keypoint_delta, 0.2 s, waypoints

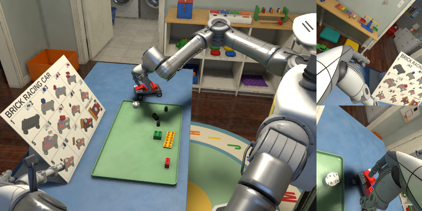R -55 619 1066, 20 95 23, -71 -2 71, 33, tips 13 17 134, 17 87 136, 7 47 80, -11 43 71. L -275 464 407, 2 40 92, 96 -26 9, 104, tips 9 10 133, 25 -112 135, 6 -113 135, -11 -113 131. Camera 1459, 1 56 83, 100 -2 0

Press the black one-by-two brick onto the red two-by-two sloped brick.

R514502475486500523493502493t501508501i500489500m500500500r500500500 L500500500500500500500500500
